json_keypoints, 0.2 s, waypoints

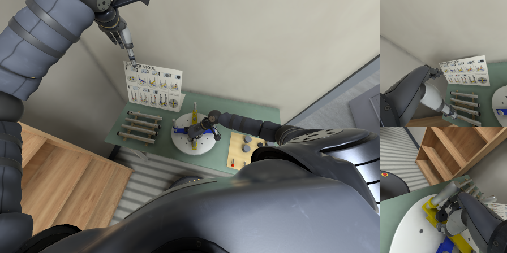R 384 -150 84, 0 0 -100, 9 100 0, 21, tips 12 22 125, 18 71 126, 6 45 69, -10 41 62, -22 40 56. L 603 24 539, 0 0 -100, -100 0 0, 96, tips 15 12 123, 21 -106 124, 4 -106 125, -13 -107 122, -28 -104 102. Base. Head -20 62. Camera 111 -22 820, 44 -16 -88, -34 -94 0
{"right": {"points": [383.6, -150.3, 204.2, 381.9, -170.8, 84.2, 385.7, -129.8, 84.2], "thumb": [12.3, 22.1, 124.5], "index": [18.3, 71.5, 125.7], "middle": [6.2, 44.9, 69.0], "ring": [-10.2, 41.2, 61.8], "little": [-21.5, 40.4, 55.6]}, "left": {"points": [603.0, 24.1, 659.5, 545.0, 24.2, 539.5, 661.0, 24.2, 539.4], "thumb": [15.1, 12.0, 123.1], "index": [21.1, -105.7, 124.2], "middle": [4.0, -106.2, 125.3], "ring": [-12.5, -106.9, 121.5], "little": [-28.1, -104.4, 102.2]}, "base": [0.0, 0.0, 0.000], "head": [-0.348, 1.082]}

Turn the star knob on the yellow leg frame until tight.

{"right": {"points": [383.4, -149.7, 204.0, 381.8, -165.8, 84.0, 384.9, -134.0, 83.9], "thumb": [-3.6, 29.3, 124.5], "index": [32.7, 64.3, 125.7], "middle": [6.2, 44.9, 68.2], "ring": [-10.3, 41.2, 61.5], "little": [-21.5, 40.5, 55.2]}, "left": {"points": [603.0, 24.2, 659.4, 545.0, 24.2, 539.5, 661.0, 24.3, 539.4]}, "head": [-0.345, 1.081]}
